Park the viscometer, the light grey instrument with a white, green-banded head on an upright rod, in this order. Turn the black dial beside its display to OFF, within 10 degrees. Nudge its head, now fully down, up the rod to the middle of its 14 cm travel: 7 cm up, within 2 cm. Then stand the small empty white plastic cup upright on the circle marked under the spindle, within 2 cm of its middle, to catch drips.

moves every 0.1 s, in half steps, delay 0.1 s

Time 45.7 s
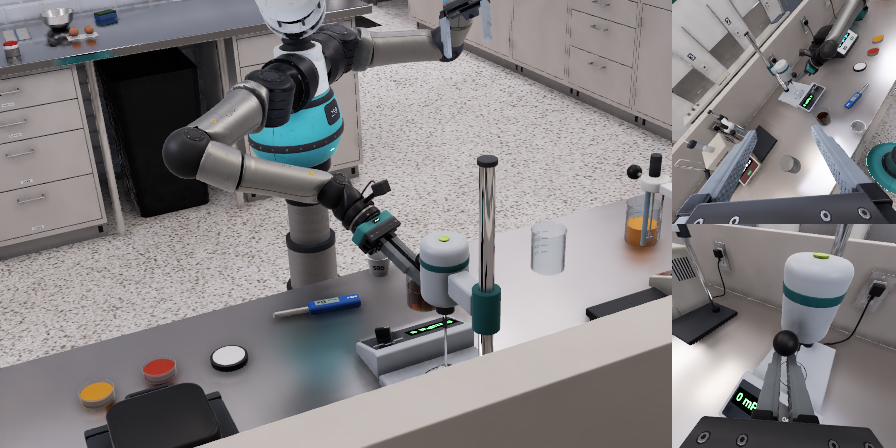C527 R524701586563552443433500425007e425643612 L559628701496556417415542532080e557651788

R500472500e496476502 L500472500e500472500
R500458500e496462502 L500456500e500458498
R502438498e496452502 L500448500e502450496
R504418496e492448504 L498446504e502448498
R506418494e492454504 L496454506e500456500
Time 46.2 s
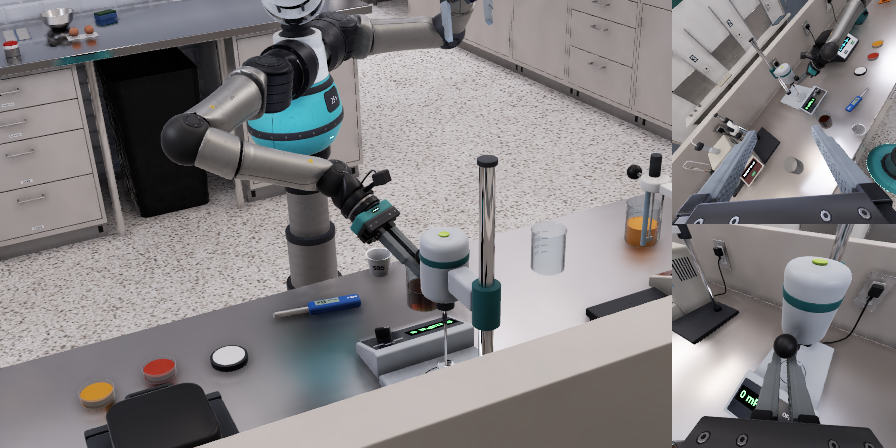C527 R523693587562556445434500425008e425633612 L559617700496556417415542532080e557640788

R506426494e494456502 L498460504e500460502
R508426492e494458502 L498462502e500462500
R508430492e494462502 L498464502e500464500
R508430492e494464502 L498466504e500466500
R508438492e496466502 L500472504e498472502
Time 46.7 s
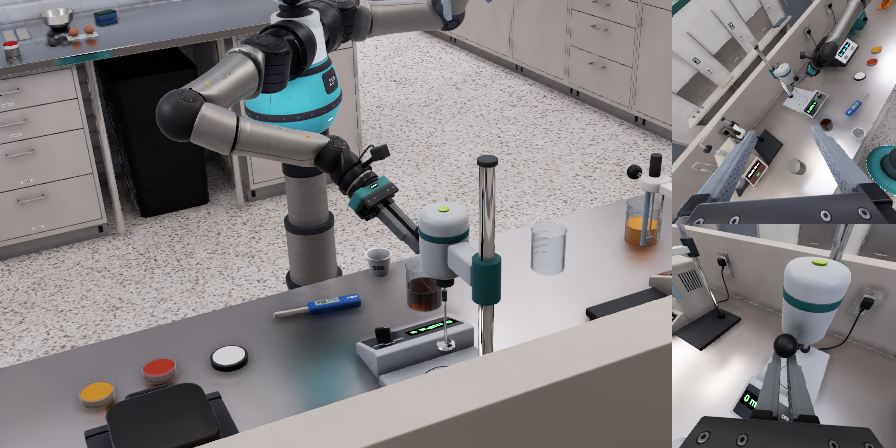C527 R523684587562556445434500425008e425625612 L559608700496556417415542532080e557631788

R508450492e498470500 L500484502e496482506
hold
hold
hold
hold
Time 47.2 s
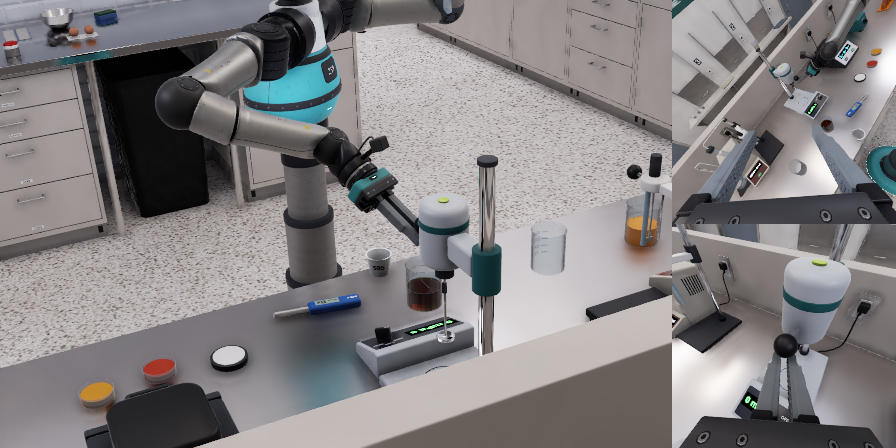C527 R523681587562556445434500425008e425620612 L559605700496556417415542532080e557627789

E500478
hold
hold
hold
hold
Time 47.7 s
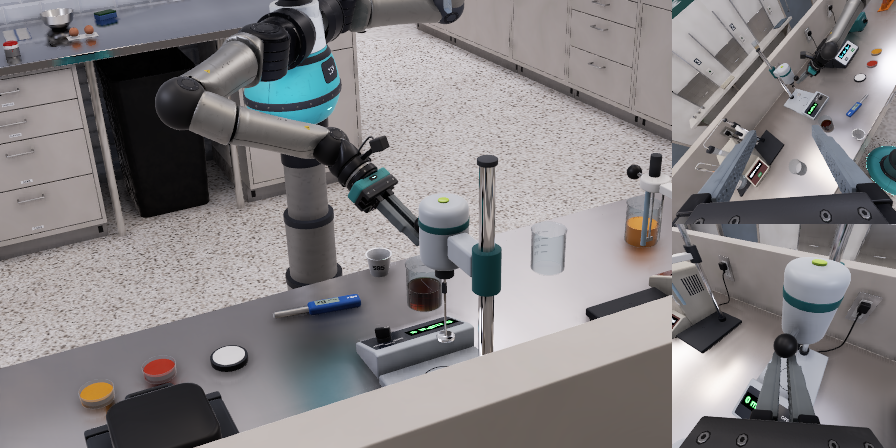C527 R523681587562556445434500425008e425620612 L559605700496556417415542532080e557627788

hold
R498494500
R490520512494498494540
R478552536498492498540
R470572558500484500540
R470564580500474502540 L500500500
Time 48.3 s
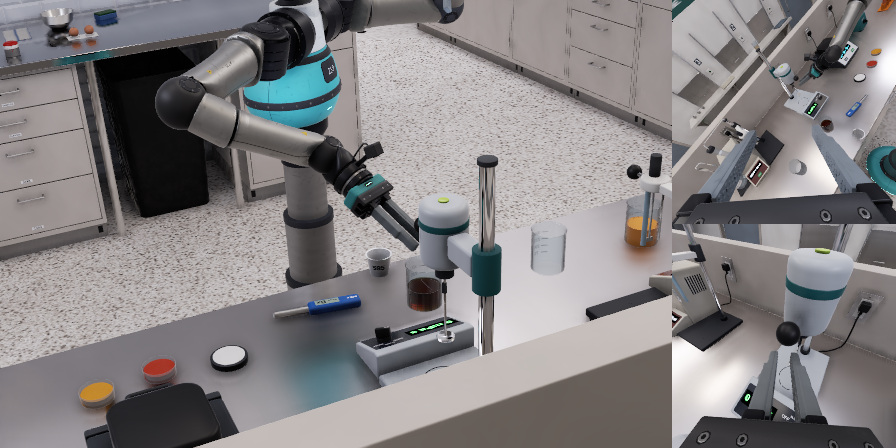C527 R520688592565553446437500423026e425620612 L559605701496556417415542532080e557627788

R470552594500468504540
R470546600500466504534
R470546600500464502500
R472546602500462502500
R472544602500464504500
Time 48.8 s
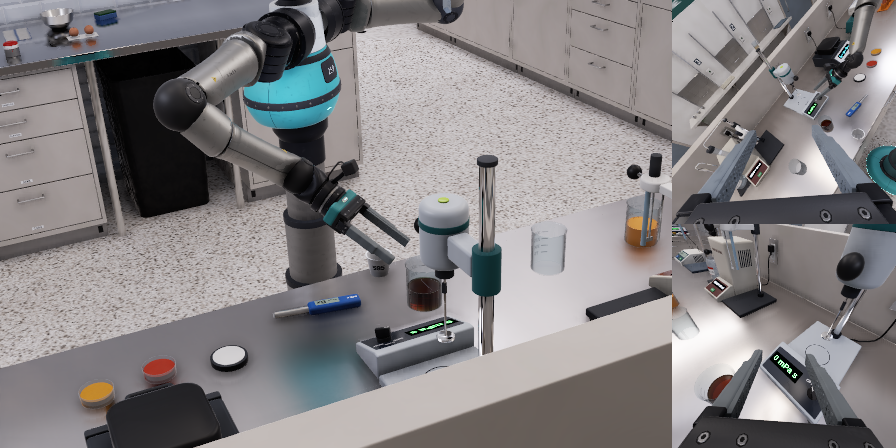C527 R512701617577555468462499407071e425621612 L559605701496556417415542532080e557627789

R470544602500464504500
R470544600500464504500
R470544600502464504500
R468544600502464502500e526538498
R468544600500464502500
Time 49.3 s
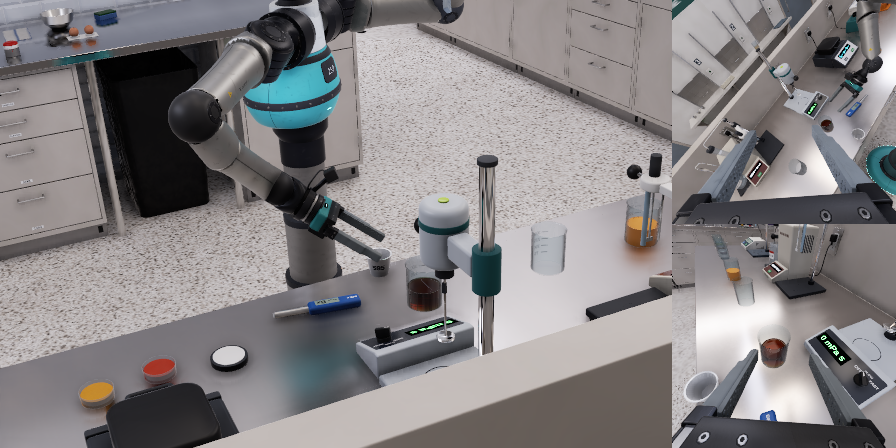C527 R505712642582557492491499400073e431627610 L559605701496556417415542532080e557627789

R466546604500462504500
R468542598500464504500
R470538586500468504500e518546508
R476530568500476502500
R484520548502484502500
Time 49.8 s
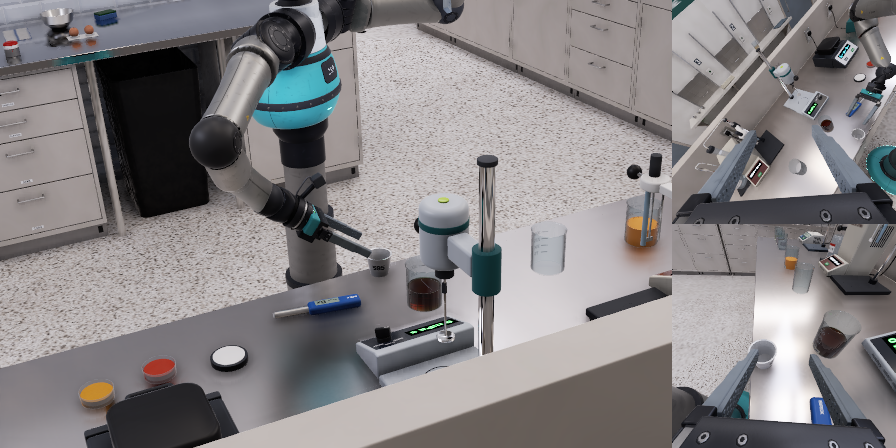C527 R497723667579559518523499403073e438639611 L559605701496556417415542532080e557627788

R492510524502492502500
hold
hold
hold
R516518506
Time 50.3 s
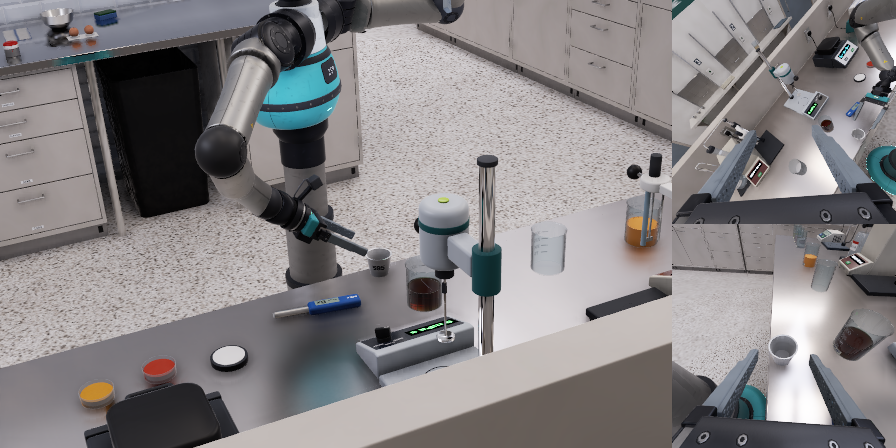C527 R495725674576560525531500405073e439643612 L559605701496556417415542532080e557627788

R530536512
R538540514
R538538512
R538536512
R538534512500500500497
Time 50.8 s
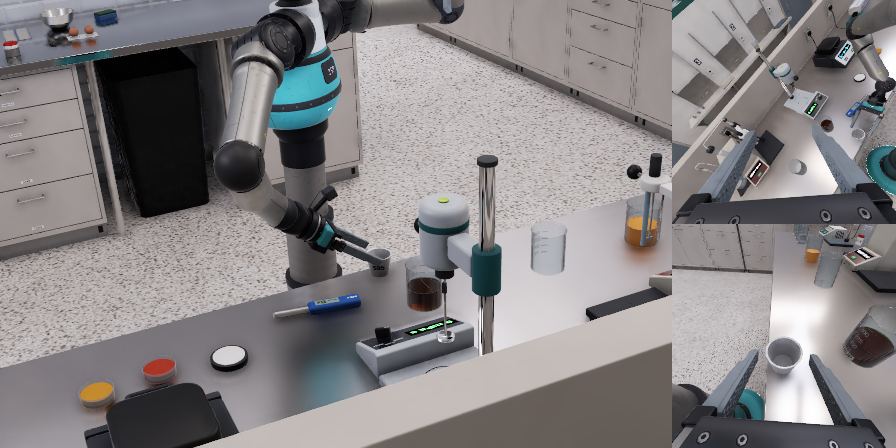C527 R503735677576559525531500405073e446651614 L559605701496556417415542532080e557627788

R534528512500500500496
R528524510
R516512504498500500497
hold
R500500500500500500497
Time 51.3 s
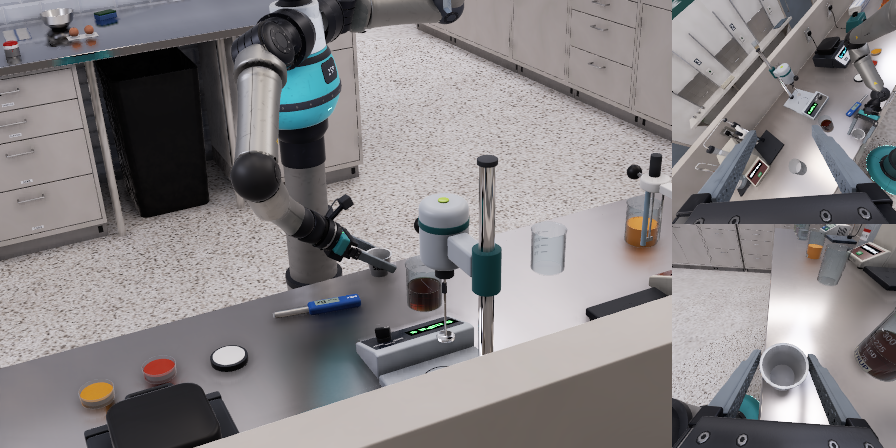C527 R510740679577559525531500405066e452658617 L559605701496556417415542532080e557627788

hold
R500500500500500500497
hold
R500500500500500500497
hold
